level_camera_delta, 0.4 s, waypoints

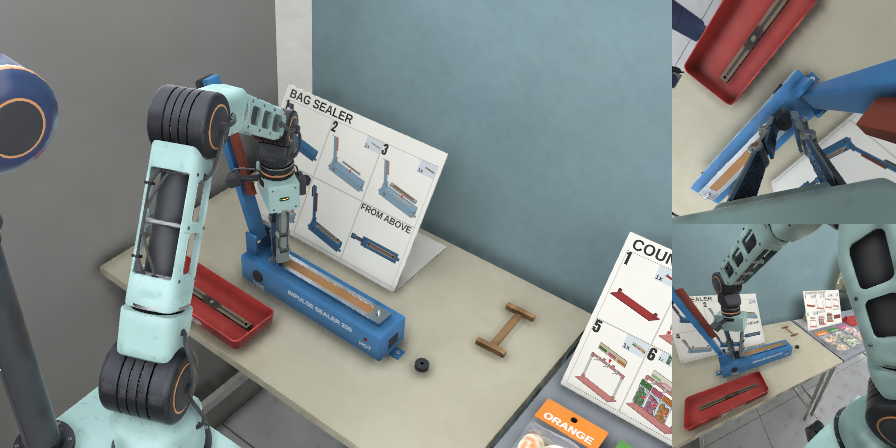R -96 1045 1242, 0 100 0, -31 0 95, 25. Base. Camera 1143, 1 62 78, 100 -1 0

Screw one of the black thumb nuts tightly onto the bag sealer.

R500500500500500500515
